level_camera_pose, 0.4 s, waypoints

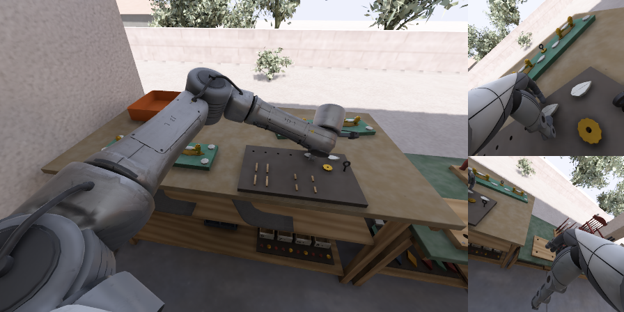R 612 228 82, 0 100 0, 49 0 87, 104, tips 9 -10 133, 25 112 135, 7 113 135, -11 113 131. L 298 454 574, -1 100 1, -18 0 -98, 17, tips 16 -27 122, 17 -75 124, 7 -47 80, -11 -43 72. Base. Head 29 39. Camera 482, 0 63 78, 100 0 0
R653557270500600500549500587104t500500500i500500500m500500500r500500500 L574614394499600501482500402017t500500500i500500500m500500500r500500500 B500500500 E500500

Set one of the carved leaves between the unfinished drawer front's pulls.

L575615393499600501482500402018t500501500r500500499 E499500
